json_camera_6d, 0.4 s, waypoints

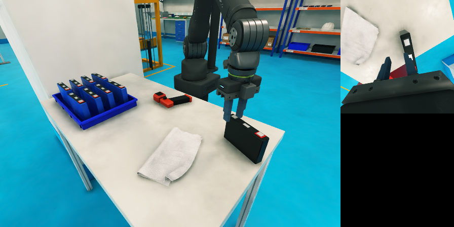R 193 5 526, 4 84 54, 93 -23 29, 37. Camera 430, -4 -84 -54
{"arm": {"position": [0.193, 0.005, 0.526], "rotation": [-0.372, -0.490, 0.788, 0.927, -0.234, 0.292], "gripper": 0.037}}

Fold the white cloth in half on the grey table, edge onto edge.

{"arm": {"position": [0.117, 0.012, 0.561], "rotation": [-0.281, -0.507, 0.815, 0.959, -0.184, 0.216], "gripper": 0.026}}
